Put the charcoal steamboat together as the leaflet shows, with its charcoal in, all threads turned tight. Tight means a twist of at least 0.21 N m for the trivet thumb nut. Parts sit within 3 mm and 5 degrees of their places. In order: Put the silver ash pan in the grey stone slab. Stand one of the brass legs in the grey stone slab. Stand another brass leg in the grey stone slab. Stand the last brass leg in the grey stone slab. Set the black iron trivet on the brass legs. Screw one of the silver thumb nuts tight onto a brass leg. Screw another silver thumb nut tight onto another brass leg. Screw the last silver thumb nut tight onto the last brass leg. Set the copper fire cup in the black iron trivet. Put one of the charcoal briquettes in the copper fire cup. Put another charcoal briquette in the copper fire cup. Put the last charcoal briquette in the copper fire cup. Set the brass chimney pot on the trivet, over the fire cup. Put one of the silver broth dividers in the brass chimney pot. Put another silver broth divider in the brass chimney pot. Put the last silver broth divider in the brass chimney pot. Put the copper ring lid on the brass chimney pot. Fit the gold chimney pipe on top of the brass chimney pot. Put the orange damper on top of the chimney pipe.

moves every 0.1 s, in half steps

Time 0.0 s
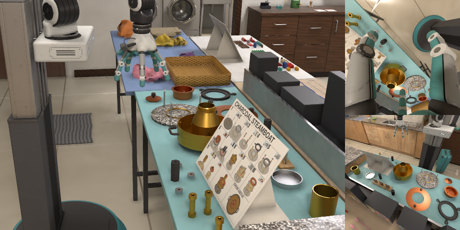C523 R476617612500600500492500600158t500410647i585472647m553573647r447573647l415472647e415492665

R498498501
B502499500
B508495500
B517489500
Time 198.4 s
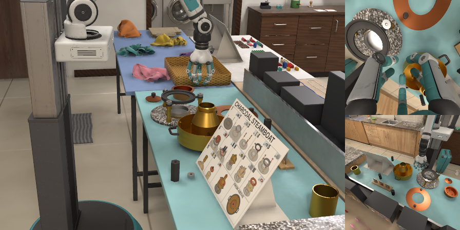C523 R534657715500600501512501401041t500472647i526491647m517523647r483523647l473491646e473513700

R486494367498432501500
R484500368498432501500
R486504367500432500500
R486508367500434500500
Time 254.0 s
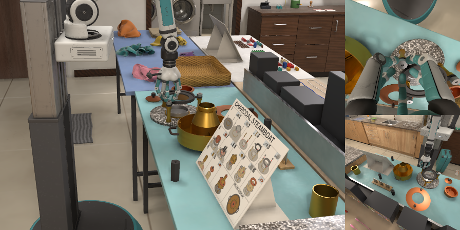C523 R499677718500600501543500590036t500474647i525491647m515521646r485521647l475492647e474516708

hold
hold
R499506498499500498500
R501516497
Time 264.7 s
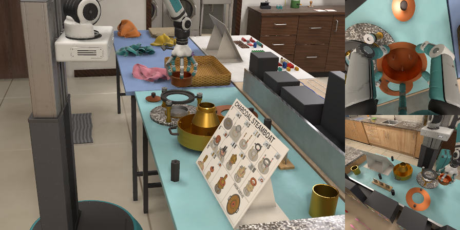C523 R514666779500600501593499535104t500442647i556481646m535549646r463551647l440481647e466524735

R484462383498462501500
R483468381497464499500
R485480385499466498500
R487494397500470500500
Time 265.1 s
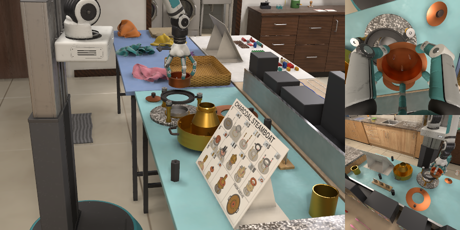C523 R511661757501600501582499557104t500442647i556481646m535549646r463551647l441481647e464513722

R489516422498478501500
R493532451498486501500
R496538476498492501500
R498532490
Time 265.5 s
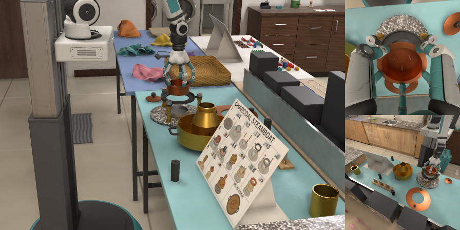C523 R509666743500600501573500569104t500442647i556481646m535549646r463551647l441481647e467514718

R499516498
R497502499
hold
hold
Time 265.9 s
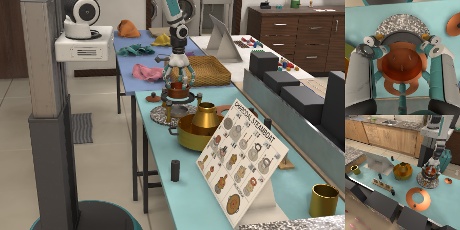C523 R509669743500600500572500569104t500442647i556481646m535549646r463551647l441481647e469516719

hold
R497508499
R496522502
R496530502
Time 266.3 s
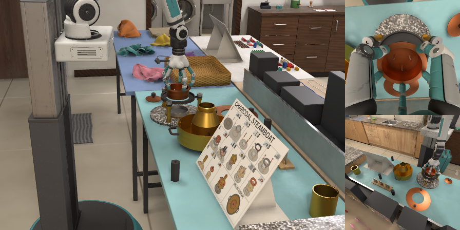C523 R509672743500600500572500569104t500442647i556481646m535549646r463551647l441481647e470517720

R497532499
R497532497
R497532497
R499528498
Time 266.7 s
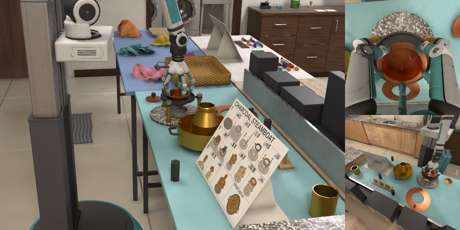C523 R509679743500600500572500569104t500442647i556481646m535549646r463551647l441481647e474523722

R499522498
R499510498
hold
hold
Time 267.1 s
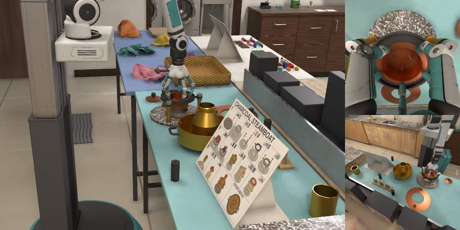C523 R509683743500600500572500569104t500442647i556481646m535549646r463551647l441481647e475526723

hold
R497498499t500510499i485505498m491486498r508488499l514504499
R497496499t500502500i494502500m496494500r504494500l507502500
Rt500494500i504499500m502502500r499501500l499499500
Rt500491500i508498500m504505500r497504500l496498500
Rt500491500i509498500m505507500l495499500
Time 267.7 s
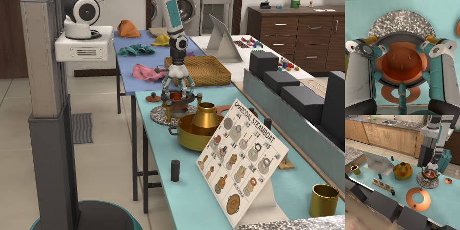C523 R509682743500600500572500569105t500440647i557481647m535549647r464550647l441480647e475525723

Ri506499500m503505500l496499500
Ri502500500m501502500r499501500
hold
R498496496t500504500i498500500m499498500r501498500l502501500
R498478496t500508500i495501500m497496500r503496500l505502500
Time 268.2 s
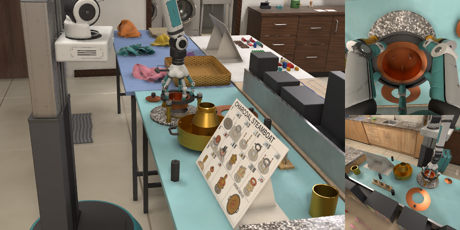C523 R509682743500600500572500569116t500435647i563479647m539554647r461553647l437480647e475525723

R497458493t500511500i492502500m495493500r505493500l508503500
R497452471500502500500t500510500i490503500m494491500r506491500l510503500
R497458441500504500500i489504500m493490500r507490500l511503500
R498470408t500504500i489504500m493490500r507490500l512503500
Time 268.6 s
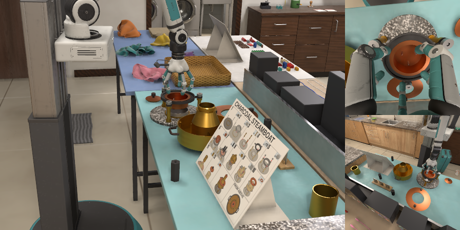C523 R509673735500600501574499568093t500446647i552483647m532544647r468544647l448483647e472518717

R497480384500500500500t500506500i489504500m493490500r507490500l511504500
R496486372t500508500i489504500m493490500r507490500l511504500
R496490370t500510500i488504500m493490500r507490500l511504500
R496494370500502500500t500511500i488504500m493490500r507490500l512504500
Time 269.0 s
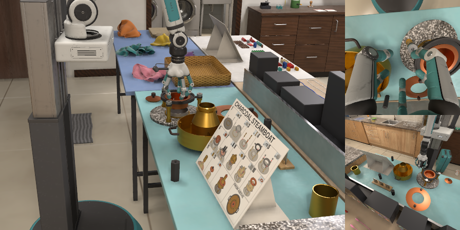C523 R508671708500600501573499568068t500455647i539487647m524533647r476533647l461487647e473513702

R496498372500504500500t500512500i488504500m493491500r507491500l511504500
R496500370498504501500t500512500i495501500m497496500r503496500l505501500
R497500369497504499500t500505500i495501500m497496500r503497500l505501500
R497500369497506499500t500505500
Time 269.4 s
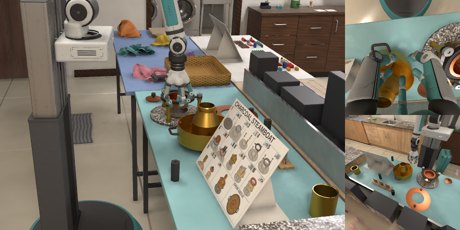C523 R508671681500600501575499566050t500467647i531490647m519526647r481526647l469490647e474512684

R496502370498506501500t500503499i494502498m496495498r504495498l506502498
R496504370498504501500t500502500i499501500m499499500r501499500l501501500
R497506369
R498508371
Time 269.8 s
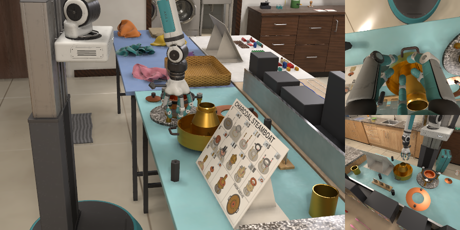C523 R508672653500600501577499564045t500469647i529491647m518524647r482524646l471491647e473514667

R498508371m501501500
R498510371
R498510371497498499500
R496514372498496501500
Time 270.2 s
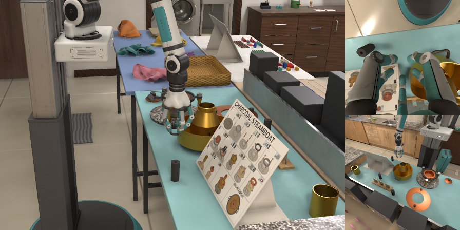C523 R507674629500600501577499564046t500469647i529491647m518525646r482525647l471491647e470519651

R497516373498494501500
R499520377497492499500
R497526384497492499500
R496536408500494500500
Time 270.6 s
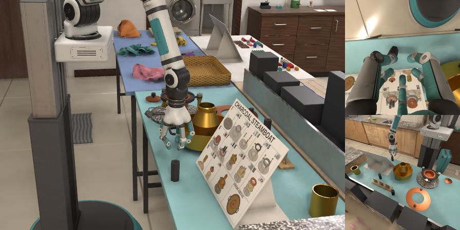C523 R507680600500600501573499568046t500469647i529491647m518525646r482525647l471491647e468528637

R498542438
R498542470
R497534493
R496518502
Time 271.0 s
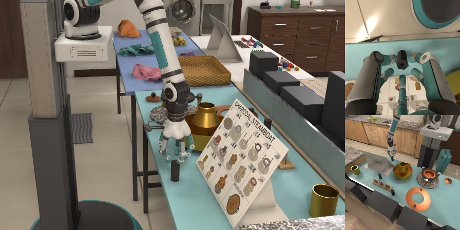C523 R507688594500600501572499569046t500469647i529491647m518525646r482525647l471491647e469537630

hold
hold
R499498503
hold
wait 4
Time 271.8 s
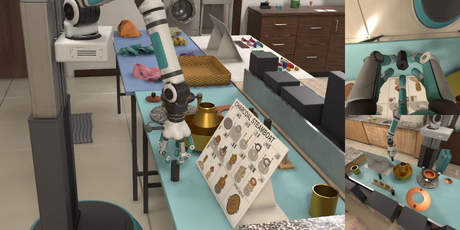C523 R507688594500600501572499569046t500469647i529491647m518525646r482525647l471491647e469538630

R498498505
hold
hold
hold
R498508501498502501500t500504500i496501500m498498500r502497500l504501500
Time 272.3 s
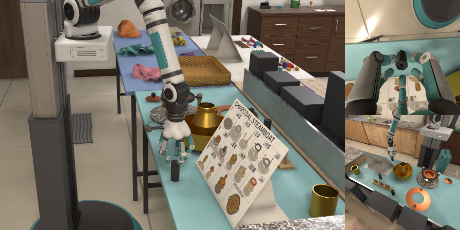C523 R507688595500600501572499569046t500469647i529491647m518525646r482525647l471491647e469538630

R498520501t500505500i495501500m497496500r503496500l505501500
R499524503t500505500r503496500
R500520500t500505500i495502500m497496500r503495500l505502500
R498510501499500498500t500505500i495502500m497496500r503495500l505502500
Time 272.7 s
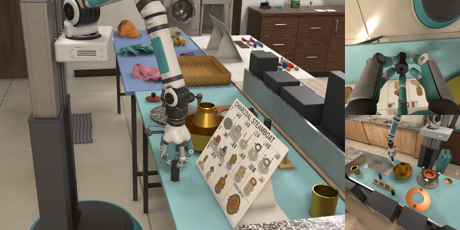C523 R507693595499600500573500568036t500474647i524492647m515521646r485521647l476492647e471541629

R498502501t500505500i495502500m497496500r503495500l505502500
Rt500505500i494502500m497496500r503495500l506502500
Rt500501499i498501499m499499499r502498499l502500499
Rt500504497i493502496m497495497r505494496l506502496
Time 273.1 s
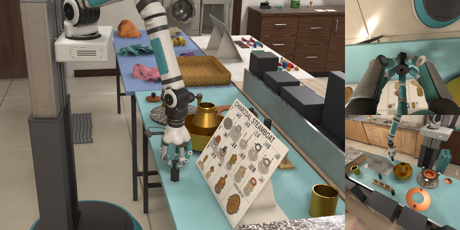C523 R507693595500600500573500568029t500478647i522493648m514519647r486518648l479493648e471542629

Rt500507496i489504494m494491495r508490494l511503494
Rt500509496i487504493m493489494r509489493l513504493
Rl512504494
R498492501i487505493m493490494r508490493
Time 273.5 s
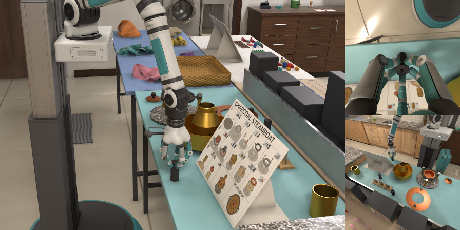C523 R507694595500600500573500568027t500479646i521493647m513518646r487517647l480493646e471542629

R499474503
R499452509500502500500
R498436538500506500500
R498430572500510500500
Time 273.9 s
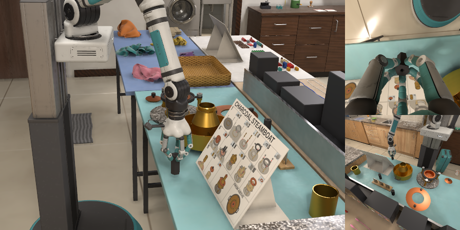C523 R507685598500600500574500567027t500479646i521493647m513518646r487517646l480493646e469534633

R499438602500514500500
R499448622500516500500
R498458631500516500500
R499462633500514500500
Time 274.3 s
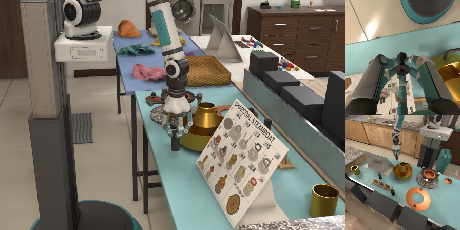C523 R507674622500600499581500558027t500479646i521493647m513518646r487517646l480493646e469520648

R499466633500512500500
R497470633502510499500
R497474633503508501500i488506493
R499474633503506501500
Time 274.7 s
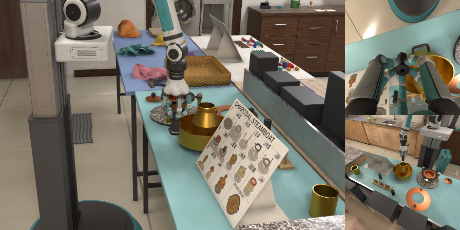C523 R507668650500600499586501552027t500479646i521493647m513518646r487517646l480493646e469511665

R500476634502504499500
R500480634502504499500
R500482634
R500482634
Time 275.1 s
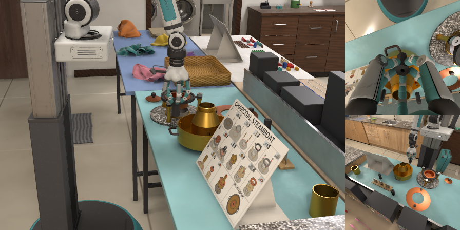C523 R507663679500600499587500549027t500479646i521493646m513518646r487517646l480493646e468507682

R500484634
R500488634502502499500
R500490636
R500494634503504501500
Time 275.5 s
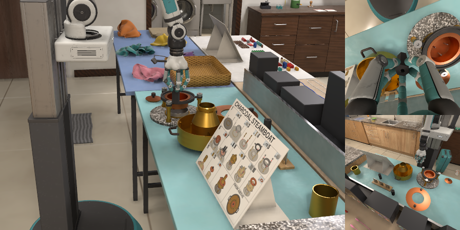C523 R507661708500600498588500548027t500479646i521493646m513518646r487517646l480493646e465505699

R503502631503504501500
R501512621503504501500i488507494l511504495
R500528593
R500542563502500499500
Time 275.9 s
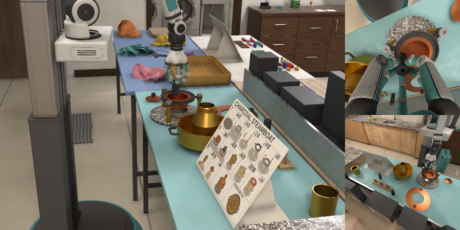C523 R507664733500600499589501546027t500479646i521493647m513518646r487517646l480494646e466510713

R502546530
R500540506
R499522498
hold
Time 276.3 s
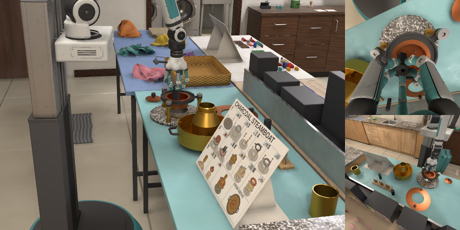C523 R507672737500600499589500546027t500479646i521493647m513518646r487517646l480494646e470516717

hold
hold
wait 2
Ri488507493m494489494l510505494
R500498494
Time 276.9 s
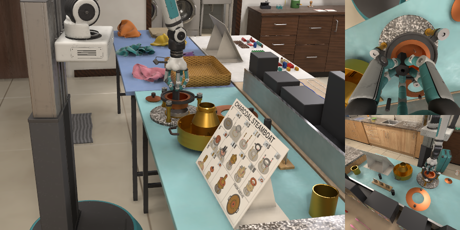C523 R507672737500600499589500546027t500479646i521493647m513518646r487517646l480494646e470516717

hold
hold
hold
hold
R497502497503498501500
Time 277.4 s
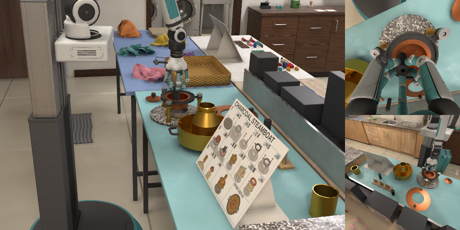C523 R507672737500600499589500546027t500479646i521493647m513518646r487517646l480494646e470516717

R495504498
R497506497
R497506499
R497506499
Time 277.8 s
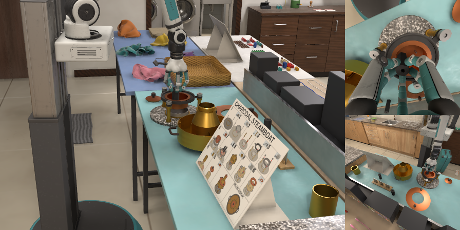C523 R507674737500600500588500547027t500479646i521493647m513518646r487517647l480494646e471517717

R497504499
hold
Rt500507497l510504496
R498498496
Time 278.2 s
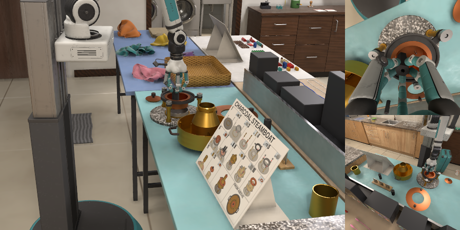C523 R507674737500600500588500547027t500479646i521493647m513518646r487517647l480494646e472518718

hold
R499500498
R497508499
R497518499
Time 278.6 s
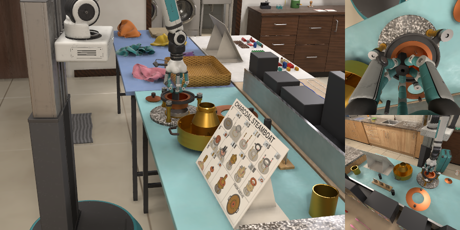C523 R507675737500600500588500547027t500479646i521493647m513518646r487517647l480494647e472519718

R498522496
R499518498
R499510498
hold
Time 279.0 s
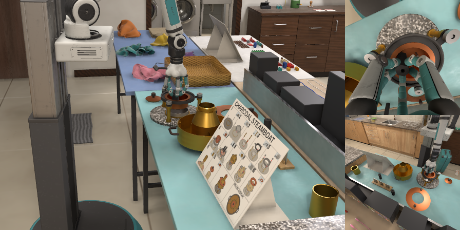C523 R507679737500600500588500547027t500479646i521493646m513518646r487517646l480494647e474521719

hold
Rt500503498i494504497m497494497r504495497l505502497
R497498497t500499500i499500500m500499500r500499500l501500500
Ri501500500m500501500r500501500l499500500
Rm500501500r500501500
Rt500499500i501500500m500501500r500501500l499500500
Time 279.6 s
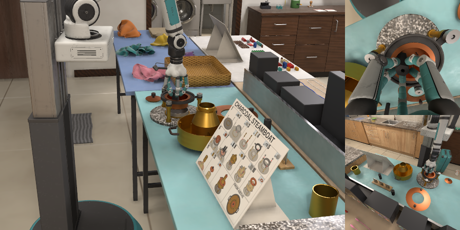C523 R507679736500600500588500547031t500478646i522493647m514520647r486519647l479494647e474521719

R499496498m501500500r499501500l499500500
R499482498t500495500i505499500m503503500r497504500l495498500
R499464498i505499499m504504499r497504499
R497438499t500496500i504499500m502503500r498503500
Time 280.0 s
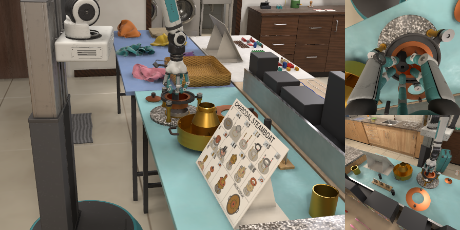C523 R507674737500600500588500547039t500473646i526492646m517523646r484522646l475492647e472519718

R497420499i501499500m501501500r499501500
R497420497
R498430496m499499500
R499448498
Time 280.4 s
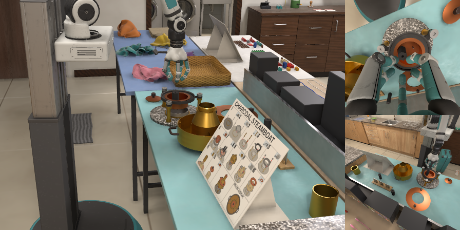C523 R507658736500600501588500547040t500472646i526491647m517523646r483523647l474492647e463508713

R499466498
R499482498
hold
hold
hold
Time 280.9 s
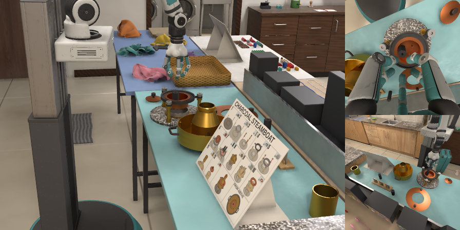C523 R507655736500600500588500547040t500472646i526491647m516523646r483523647l474492647e460505712

B501498500
B504492500
B510482500
B515473500
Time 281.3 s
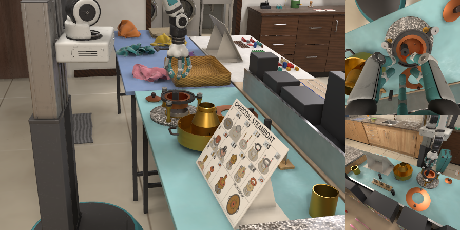C523 R509655732500600500588500547040t500472646i526491647m516523646r483523647l474492647e462505708

B520464500
B524457501
B527450501
B530446501
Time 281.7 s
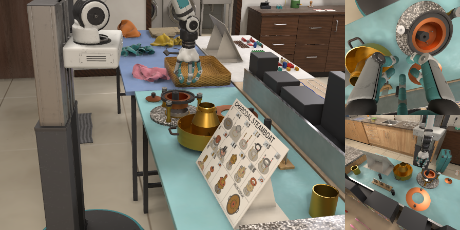C523 R521655714500600500588500547040t500472646i526491647m516523646r483523647l474492647e473505691

B532442500
B533440500
B533439501
B533441501
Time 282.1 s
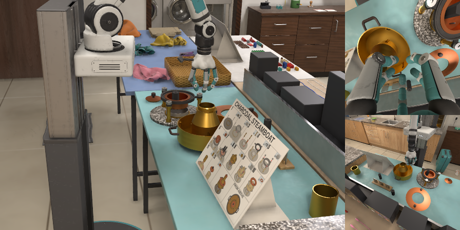C523 R537655689500600500588500547040t500472646i526491647m516523646r483523647l474492647e488505667

R496498500 B531443501
B529447500
B527451500
B524458500
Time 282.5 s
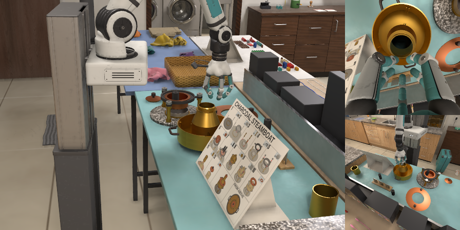C523 R550655668500600500588500547040t500472646i526491647m516523646r483523647l474492647e502505645

B519465501
B514474500
B509483500
B504492500
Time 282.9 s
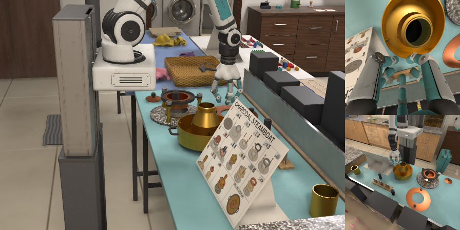C523 R556655658500600501588500547040t500472646i526491647m516523646r483523647l474492647e509505633

R499500503500500500500
hold
hold
R498498496
